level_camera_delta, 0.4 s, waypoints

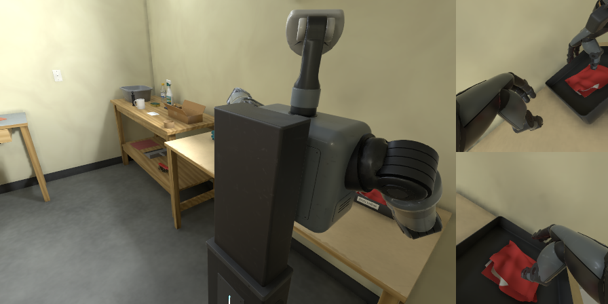R 717 556 964, 3 99 15, 79 -11 60, 82, tips 17 17 124, 30 112 121, 6 120 122, -19 118 117. L 523 486 1082, 24 97 9, -83 25 -50, 41, tips 17 -18 124, 26 -76 124, 6 -76 125, -15 -76 121. Base. Camera 1448, 1 40 92, 100 -2 0

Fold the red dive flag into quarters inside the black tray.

R500534500500500500501t500500500i501504498r500500500 L501534500500500500501t500500500i500500500m500500500r500500500 B500500500
